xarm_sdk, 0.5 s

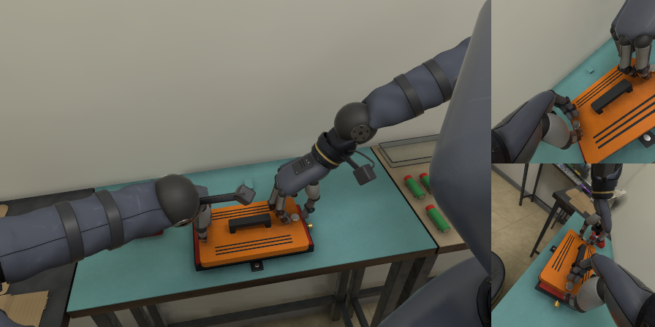R 448 -44 51, -1 0 -100, 25 97 0, 23, tips 15 27 125, 24 65 126, 6 66 125, -10 40 66, -21 39 59. L 489 137 52, 0 -1 -100, -96 27 -1, 23, tips 15 -28 124, 24 -66 125, 6 -66 125, -10 -40 66, -22 -39 60. Base. Camera 19 194 608, 72 -24 -65, -36 -93 -6
right.set_servo_cartesian([447.7, -43.9, 51.0, 180.0, -0.4, 165.6])
right.set_gripper_position(205)
right.move_thumb(14.6, 27.5, 124.8)
right.move_index(23.9, 65.4, 125.6)
right.move_middle(6.4, 65.9, 125.0)
right.move_ring(-9.7, 40.4, 66.2)
right.move_little(-21.4, 39.2, 59.5)
left.set_servo_cartesian([488.7, 136.9, 52.2, -179.6, -0.4, -105.9])
left.set_gripper_position(199)
left.move_thumb(15.1, -28.1, 124.5)
left.move_index(23.7, -65.7, 125.2)
left.move_middle(6.4, -65.6, 125.3)
left.move_ring(-9.9, -39.9, 66.0)
left.move_little(-21.6, -39.3, 59.6)
base.move(0.0, 0.0, 0.0)

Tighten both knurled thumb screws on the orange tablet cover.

right.set_servo_cartesian([447.4, -43.8, 50.4, 180.2, -0.4, 212.2])
right.set_gripper_position(207)
right.move_thumb(14.6, 27.6, 124.8)
right.move_middle(6.3, 65.4, 125.2)
right.move_ring(-9.8, 40.4, 66.2)
right.move_little(-21.1, 39.0, 59.0)
left.set_servo_cartesian([488.1, 137.9, 51.3, -180.2, -0.2, -59.3])
left.set_gripper_position(201)
left.move_thumb(15.4, -28.9, 124.5)
left.move_index(23.7, -65.6, 125.2)
left.move_middle(6.4, -65.5, 125.3)
left.move_ring(-9.9, -39.9, 66.1)
left.move_little(-21.4, -39.3, 59.6)
